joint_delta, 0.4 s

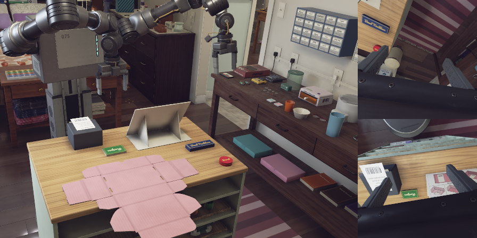R joints 118 -13 -95 116 -69 20 -139, 315 30 190, 0 1 -100, 0 100 1, 110. L joints 141 51 -140 88 -75 25 128, 540 470 299, 17 4 -98, -15 99 2, 110. Torso joints 748. Base. Camera 1679 -609 771, -73 54 -43, 57 82 7

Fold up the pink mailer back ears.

R502495504501500500506500 L505507499505498496499500 B507500446
